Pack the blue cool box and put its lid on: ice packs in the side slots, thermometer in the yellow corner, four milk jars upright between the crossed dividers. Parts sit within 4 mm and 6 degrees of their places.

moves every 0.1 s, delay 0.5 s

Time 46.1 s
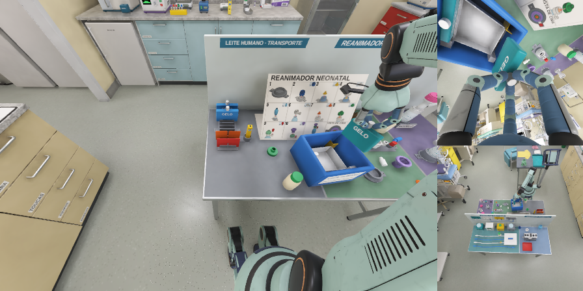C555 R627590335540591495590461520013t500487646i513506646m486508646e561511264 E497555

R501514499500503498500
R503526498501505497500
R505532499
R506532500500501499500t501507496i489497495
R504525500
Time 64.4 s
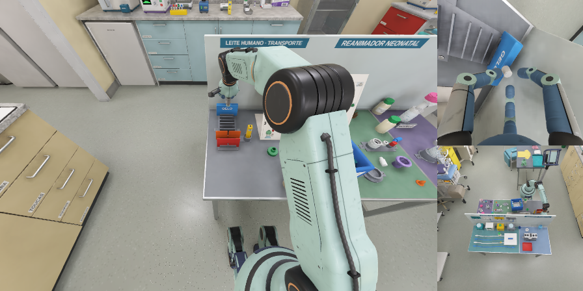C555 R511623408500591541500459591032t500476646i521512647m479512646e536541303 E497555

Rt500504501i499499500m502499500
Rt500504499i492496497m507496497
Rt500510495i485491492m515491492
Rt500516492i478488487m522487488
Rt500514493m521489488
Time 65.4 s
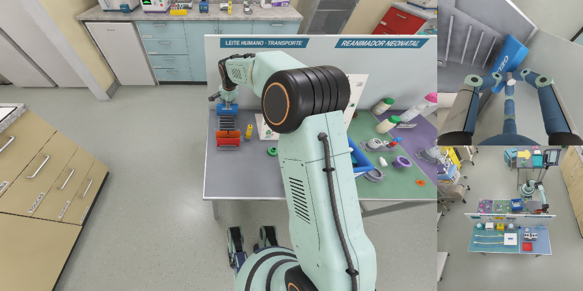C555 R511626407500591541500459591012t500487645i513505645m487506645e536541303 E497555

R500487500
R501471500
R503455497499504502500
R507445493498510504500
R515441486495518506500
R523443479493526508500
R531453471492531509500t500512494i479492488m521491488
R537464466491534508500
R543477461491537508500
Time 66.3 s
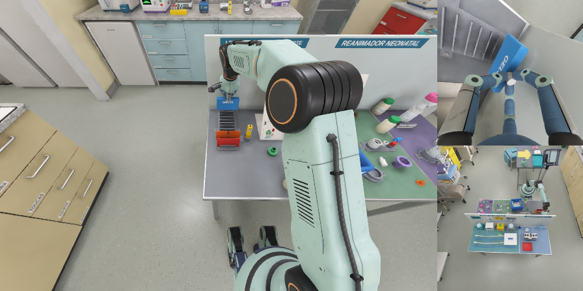C555 R512609406500592539507461592012t500487645i513505645m487506645e538536299 E497555

R546488459491538507500
R547492457491539505500
R548493456491540503500
R548494456491540502500m522492487
R548495457492540501500
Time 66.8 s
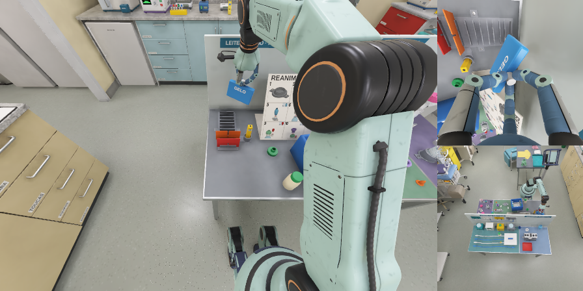C555 R530586390504597524562478576012t500487645i512505645m487506645e545526289 E497555

R549498456492540499500
R548501456492540497500
R548504457493540495500
R548506458493540494500i478493488
R548507457493540492500
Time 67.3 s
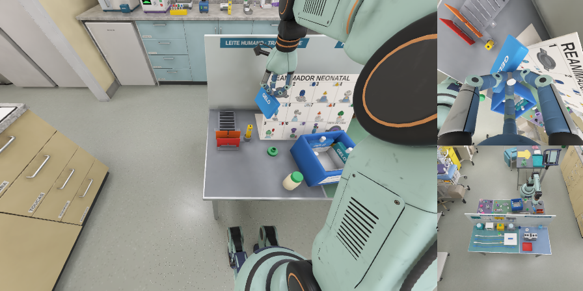C555 R556582367508600505598491516012t500487645i513505645m487507645e553517276 E497555

R549506456494540491500
R548506457494538489500
R548506457494538488500
R546507459495536487500
R542509462495534486500
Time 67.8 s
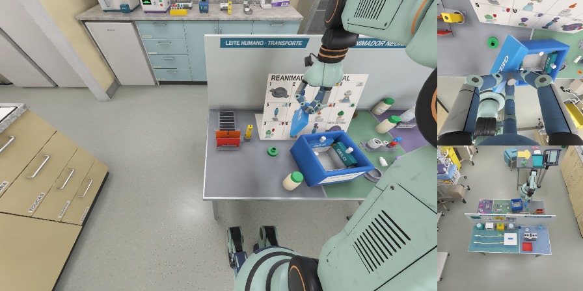C555 R582584343513598485583481447012t500487645i512506646m487507645e557512268 E497555

R532512471496526488500
R520514482497516492500
R510510491499508495500t500510494i478493486
R504504497
hold
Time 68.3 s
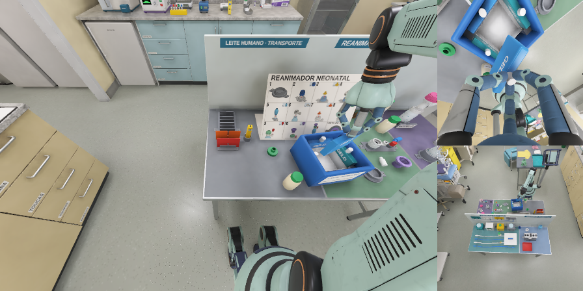C555 R607587321516593467525463410012t500487645i512506646m487507645e561511265 E497555

R500500500499500500500
hold
hold
R503510500499501500500
R506522500498501499500
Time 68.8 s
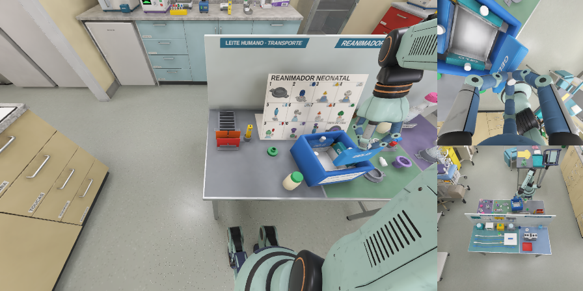C555 R613591316518591462508461409012t500487644i512506645m487507645e562512265 E497555

R506530498498501499500t500510495i477494487m523492486
R503530496
R501524496500500500500
R500517498
R499511500
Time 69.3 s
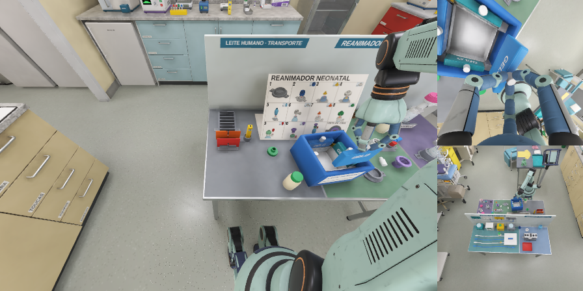C555 R614594316518590461507459409012t500487644i512506645m487507645e563512266 E497555

R496507499
R494503499
R494501499
R496503500
R498506500
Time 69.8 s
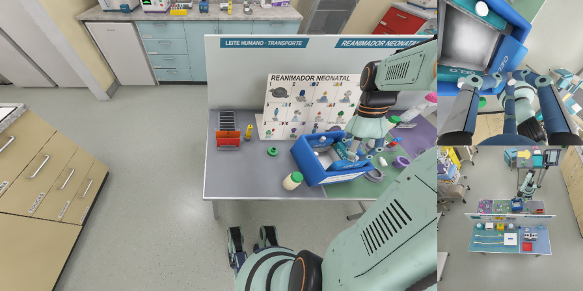C555 R615608314518590459507458410012t500487644i512506646m487507645e565515271 E497555

R501508500499500501500
R503509500499500503500
R506510501499500505500
R508511501499500507500
R508515502497500507500
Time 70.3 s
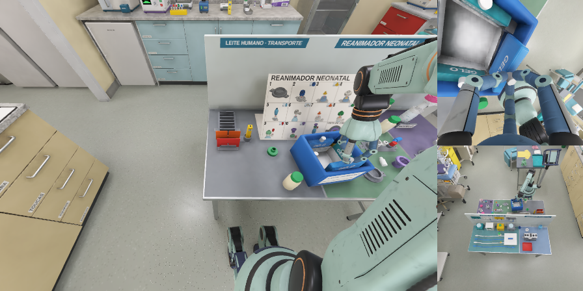C555 R613610314518590459507458410012t500487644i512506646m487507645e565514271 E497555

R507519502495500506500t500509496i477494486
R504518501495500503500
R501515501497500500500
R499508500
hold
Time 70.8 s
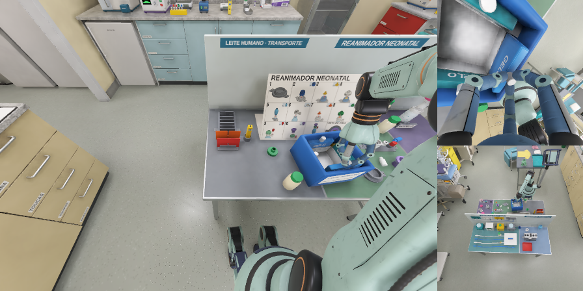C555 R616617315510590457511456411012t500487644i512506646m487507646e570518277 E497555

R500500500
hold
Rt500506497i483493490m518493489
Rt500502499i493498497m507498497
R500500501t500499500i501501500m499500500
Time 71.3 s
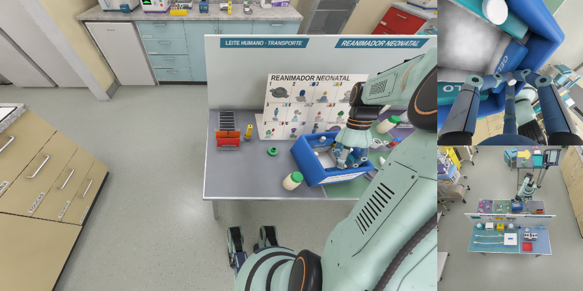C555 R616623315508588453512452413012t500487644i513507646m487507646e573522281 E497555

R500500502t500498500i502501500m498501500
R500499503t500498500
R499496503t500499500
R499493502
R500490502
R500486502t500494501i505503500m496503500
R498479502t500489501i508506500m492505500
R494474504500500501500t500490501
R484476510502497502500t500493501i505504501m495503501
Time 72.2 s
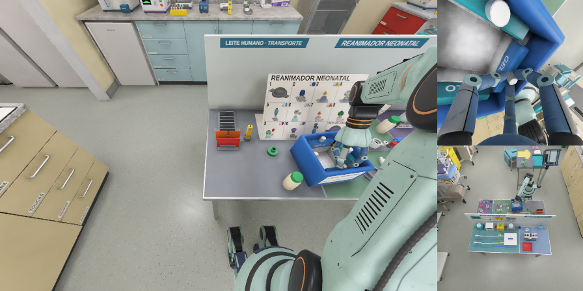C555 R616622316508588452512452413018t500485645i515508646m484509646e573522282 E497555

R473482516505494504500
R460490524507491506500
R451496530508489506500i501500500
R447499532509489506500
R445500532509489506500
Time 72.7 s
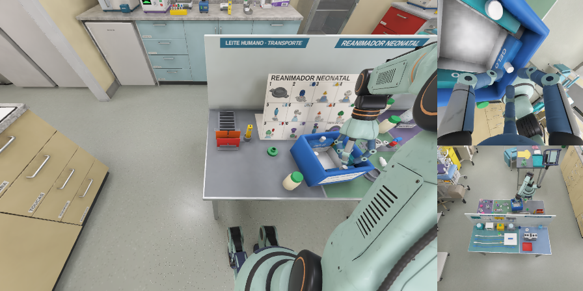C555 R614612318507588453513452413035t500475646i522513646m478513646e570519278 E497555

R446500532509489506500
R447500533509488506500
R446500533509488505500
R446500533510488505500
R446500532510488505500
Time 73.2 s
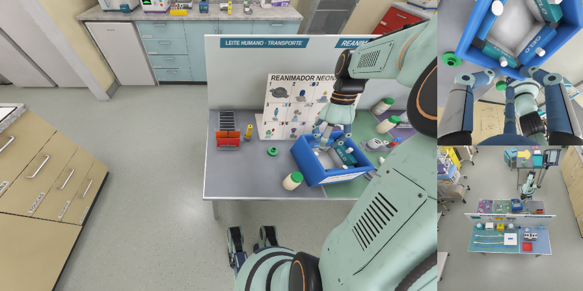C555 R590608332506594467533467412039t500473646i524514647m476514647e561517276 E497555

R446500533510488504500
R449502532509489503500
R453505529509489503500
R466511521507492502500
R480515512505495501500
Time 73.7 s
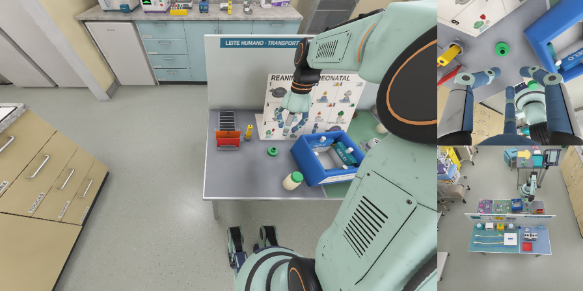C555 R561608350503599484555485418039t500473646i524514647m476514647e554518278 E497555

R491511506
R498505502501499501500
hold
hold
R502513501501499500500
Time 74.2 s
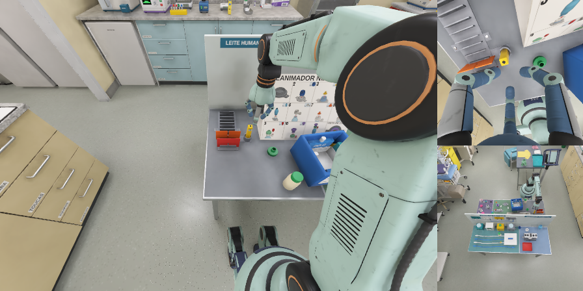C555 R537611364501600498569498428039t500473646i524514647m476514647e548521283 E497555

R503525502
R502529501
R501525500
R500514500
R500504500
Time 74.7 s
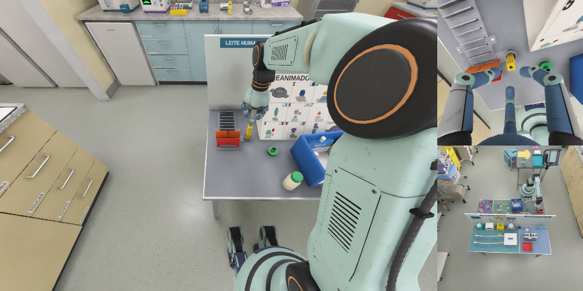C555 R536613365500600500571500429039t500473646i524514647m476514647e548522284 E497555

hold
Rt500505500i494497500m506497500
Rt500503500i497498499m503498499
Rt500510496i486492494m514492494
Rt500504500i496498500m504497500
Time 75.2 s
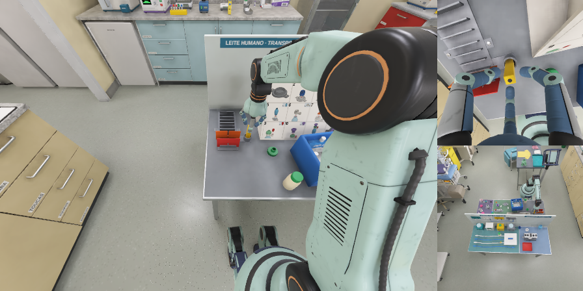C555 R536625365500600500571500430039t500473646i524514647m476514647e548524288 E497555

hold
Rt500501500i499500500m502499500
Rt500513494i483491491m517490491
Rt500522488i473484481m527485481
Rt500523488i473484481m527484480
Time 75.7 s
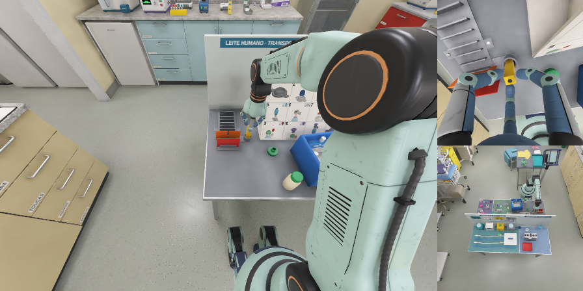C555 R536625365500600500571500430021t500480645i515509644m485509645e548524288 E497555

Rm526485481
Ri475485482
Rt500521489i476484483m525485482
Rt500520489m524486483
R500498500i477485484
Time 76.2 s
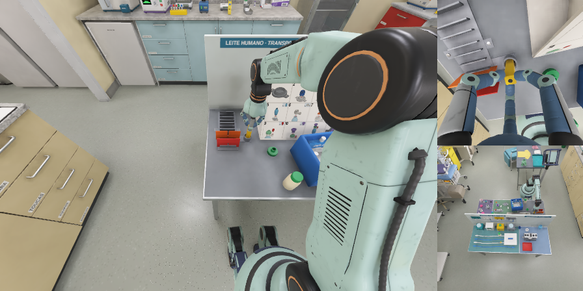C555 R536625365500600500571500430017t500482645i513508644m487508645e548524288 E497555

R500487500
R501473500
R503458499
R507447498500499500500m523486484
R517443496
R529445494500498500500i478484484
R540456493
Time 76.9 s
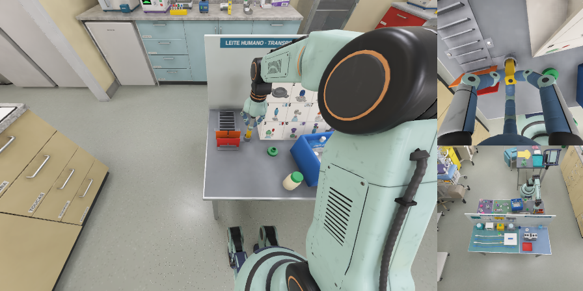C555 R536621365500600500571500430017t500482645i513509645m487508645e548523285 E497555

R548468491499498499500
R556484490499497499500
R562494489500497500500
R565499489500497500500
R564500489500497499500
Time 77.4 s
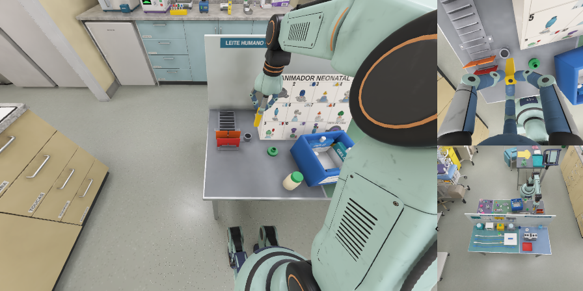C555 R546593364500600501573501432017t500482645i514508645m487508645e552517276 E497555

R563500489499498499500
R564500488499498499500
R565500488500497499500
R564500489500497499500
R561501490500498499500
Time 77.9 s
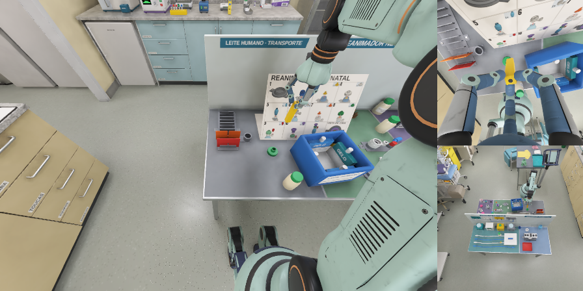C555 R578587358499600501576501435017t500482645i514508645m487508645e560515273 E497555

R556503490500498499500
R543508492500498499500
R528511495
R513508498500499499500
hold
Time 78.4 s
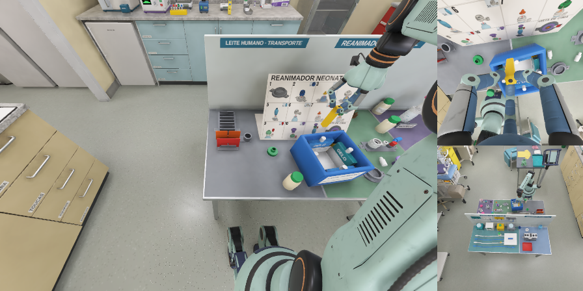C555 R613587353499600500579501439017t500482645i514508645m487508645e572519277 E497555

Ri478483484m522485484
hold
R499500500
R497503496503500499500
R494507493505501498500
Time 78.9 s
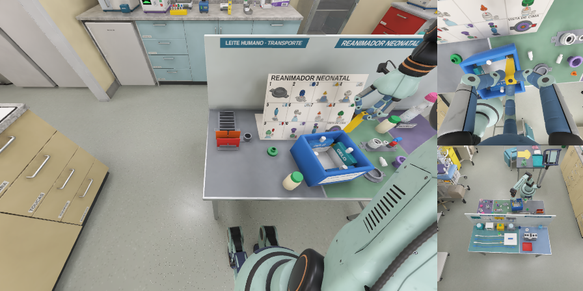C555 R630591350500600500581500441017t500482645i514508645m487508645e578522279 E497555

R495514494504501498500
R499521499502500498500
R503523504502500499500
R504520505
R503518504501500499500
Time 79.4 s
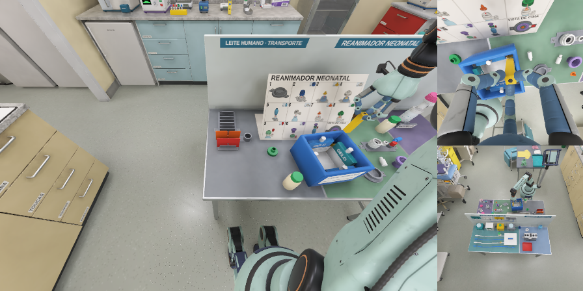C555 R629592349501600503581501441017t500482645i514508645m487507645e575519276 E497555

R501518502
R500516501500500500500
R501514500
R501515500499500501500
R500516501i478483484m521485485
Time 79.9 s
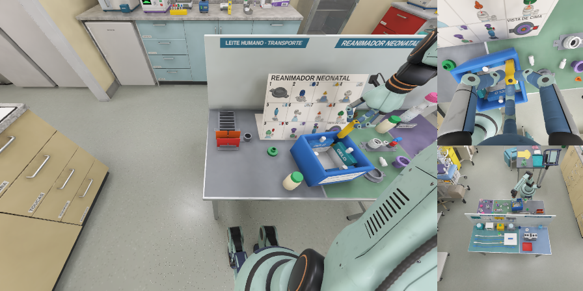C555 R629602349503600507580502440017t500482645i514508645m487507645e576520277 E497555

R500516501499500501500
R500515500499500501500
R501510500
hold
R500500500500500500500
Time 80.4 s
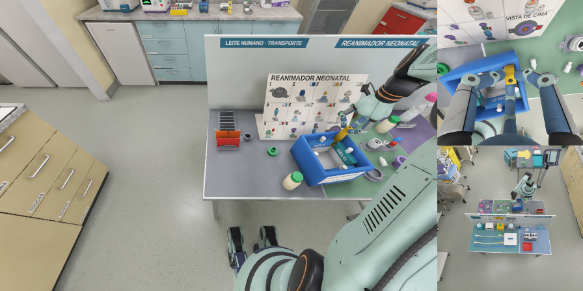C555 R630611349503600506580501440017t500482645i514508645m487507645e578522280 E497555

hold
Rt500515492i483487489m516489490
Rt500505498i494495497m506496497
Rt500499500i501500500m499500500
Rt500497500i503502500m497502500
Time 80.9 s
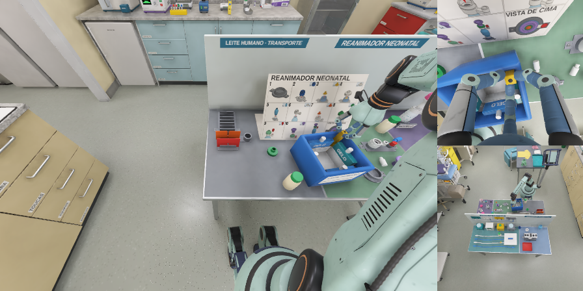C555 R630616349502600505580502440017t500482645i514508645m487507645e579523281 E497555

Rt500497500i503502500m497502500
hold
Ri503502500m497502500
Rt500499501i503502501m496502501
Rt500498501i503502501m496502501
R500497500i503501501m497502501
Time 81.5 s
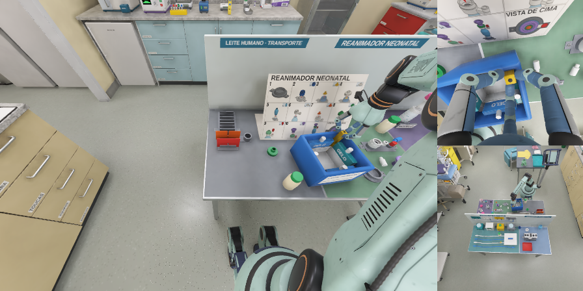C555 R630616349502600505580501440023t500479646i516509645m485509645e579523281 E497555

R500493500i502501501
R500488500t500499500
R499483500
R498478500
R494474500499498500500t500505500i496498500m503498501
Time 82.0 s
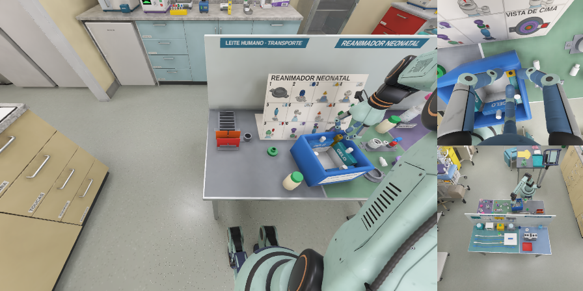C555 R630616349502600505580502440031t500476646i520512646m480511646e579523281 E497555

R482478501499490500500
R468486502499481499500t500502500i498499500m501499500
R453495502499473499500t500505498i493496497m507496497
R442501503499469499500t500501500i499499500m502499500
R437505503498467500500
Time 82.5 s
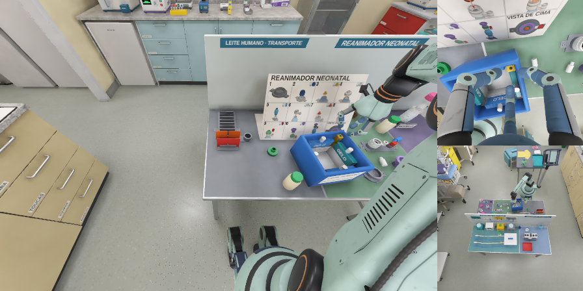C555 R629607350502600505581501441034t500475647i522512647m479512646e577521279 E497555

R437506502498467500500
R437506503499466500500
R438505503499467500500
R437505503498467500500
R437506503498467500500
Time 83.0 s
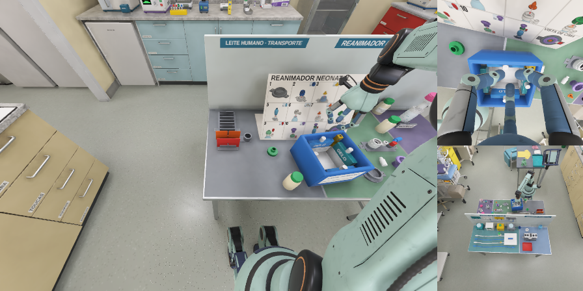C555 R606602351502600504598499480022t500481646i516509646m484509646e565516273 E497555

R437506503499467501500
R438505503499468501500
R438505503499467501500
R438506503499467501500
R438507504499467501500
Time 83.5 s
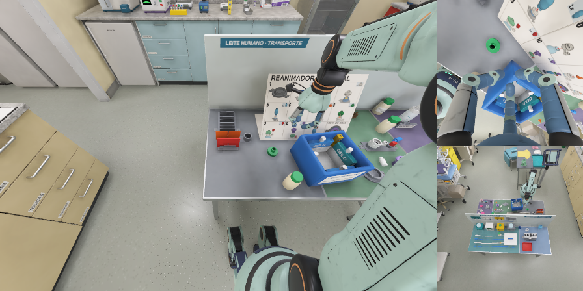C555 R575605351502600502593497536024t500480646i517510647m483510647e558513269 E497555

R439509503499468501500
R442515503499469501500
R450522503499472501500
R466525502499480501500
R482523501500488501500
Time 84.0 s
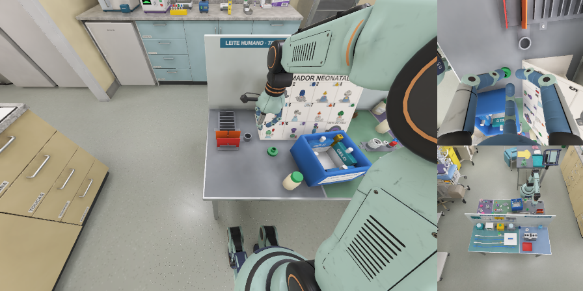C555 R538608352502600501549499587024t500480646i517510647m483510647e549515272 E497555

R494514500500495501500
R499504500500499501500
hold
hold
R500514500
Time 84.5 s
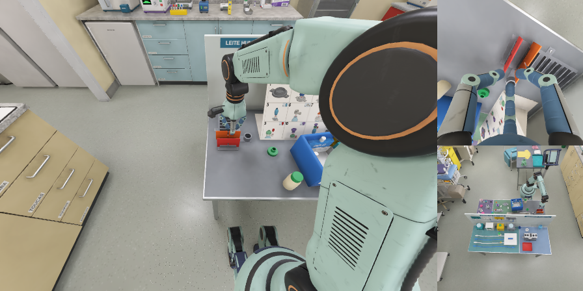C555 R512618353501600499502501600024t500480646i517510647m483510647e541520280 E497555

R500527500500501500500
R500530501
R500524500
R500514500
R500505500
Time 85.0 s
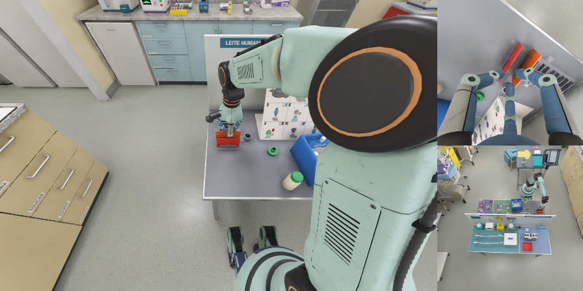C555 R511621353500600499499501600024t500480646i517510647m483510647e541520281 E497555

hold
Rt500505500i495498500m505497500
hold
Rt500505500i495497500m505497500
Rt500505500i495497500m505497500
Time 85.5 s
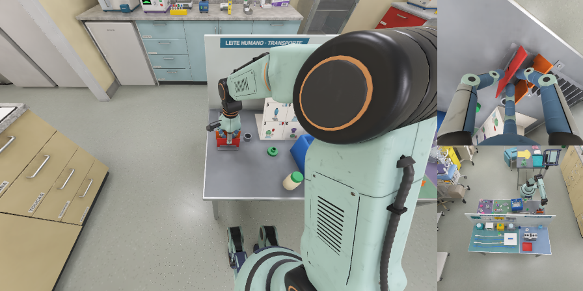C555 R511633353500600499500501600024t500480646i517510647m483510647e539524285 E497555

Rt500505500i495497500m505497500
Rt500505500i495497499m506497499
Rt500501500i495497499m506497499
Rt500500499i495497499m501499499
hold
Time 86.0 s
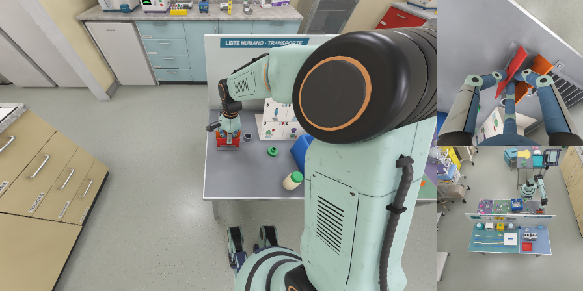C555 R511633353500600499500501600013t500486647i512507647m488507647e539524285 E497555

Rt500507497i495496496m507496496
Rt500513495i490493493m514492492
Rt500516492i486491489m518489488
Rt500514493m515490490
Rm515490489
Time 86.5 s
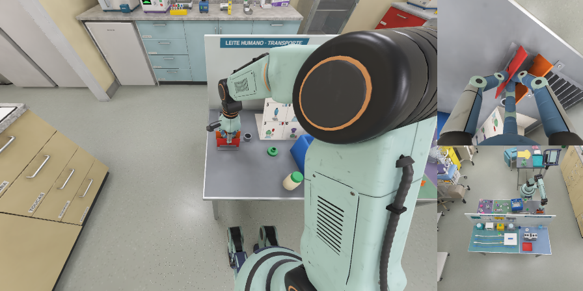C555 R511633353500600499500501600004t500488647i507505647m492505647e539524285 E497555

Ri485491490
hold
hold
R500488500
R500476500500498500500
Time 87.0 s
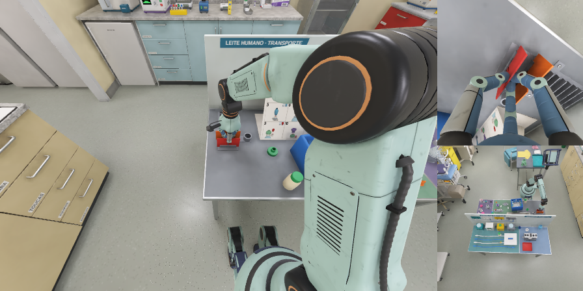C555 R511633353500600499500501600000t500490646i506504646m495504646e539524285 E497555

R500472500501491501500
R500473500500482501500
R500470501500472500500
R500468502500466500500
R500477504500464500500
R500490506500464499500
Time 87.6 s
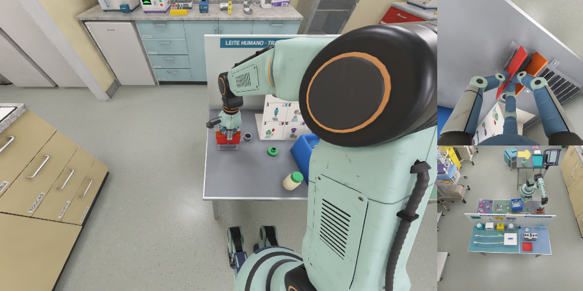C555 R511627353500600500497500600000t500490646i506504646m495504646e540522283 E497555

R499497509500463499500
R499499511500461500500
R499501512500460500500
R499501512500461500500
R499502511500463500500
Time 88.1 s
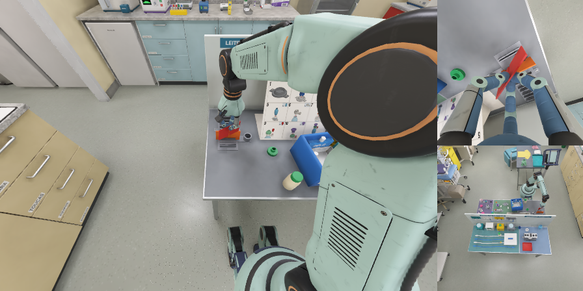C555 R511613355500600500439500579000t500490646i506504646m495504646e542519279 E497555

R500501511501465500500
R500501508501473500500
R499500505500481500500
R499500503500489500500
hold
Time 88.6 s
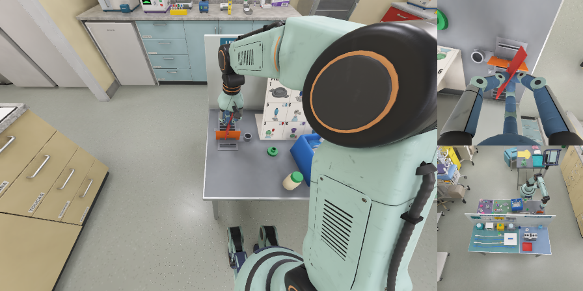C555 R511613361500600500402500518000t500490646i506504646m495504646e540522284 E497555

hold
hold
R500506499502502498500
R499513499503504496500
R499514499
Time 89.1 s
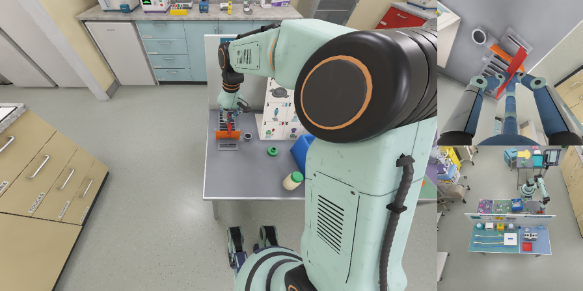C555 R510613364499600500401499487000t500490646i506504646m495504646e540524286 E497555

R500513500
R501515500
R500518500
R500518500
R500516500
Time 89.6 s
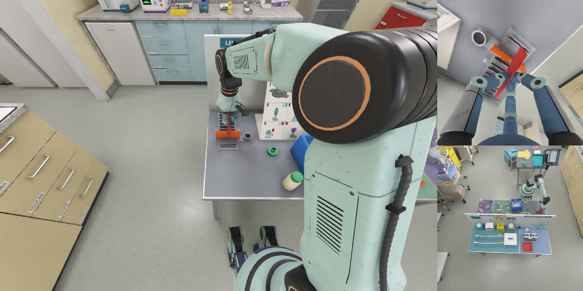C555 R510617364503600503400503491000t500490646i506504646m495504646e539524286 E497555

R500513500
R500511500
R500507500
hold
hold
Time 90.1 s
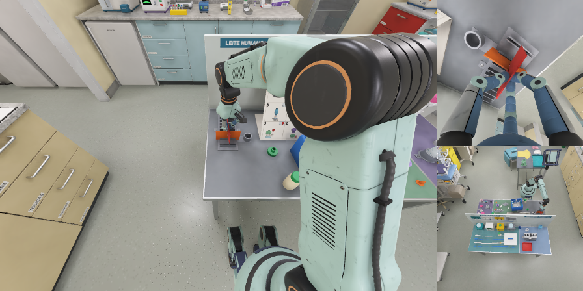C555 R510626363503600503400503491000t500490646i506504646m495504646e538526288 E497555

Rt500507497i492495495m508495495
Rt500499500i499500500m501500500
Rt500498500i502501500m498501500
Rt500496500i503502500m496502500
Rt500494500i506503500m493503500
Rt500493500i506503500m493503500
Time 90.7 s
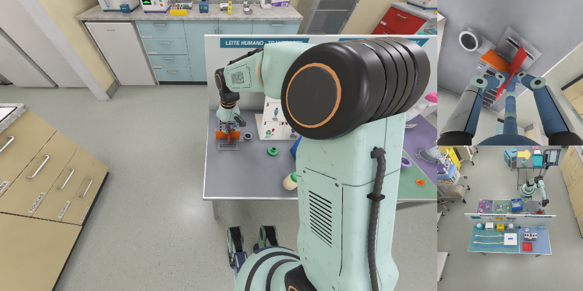C555 R510629364503600503400503491000t500490646i506504646m495504646e538527289 E497555

Rt500493500m495502500
hold
R501495500i501500500
R501485500
R501483500500505500500t500502500
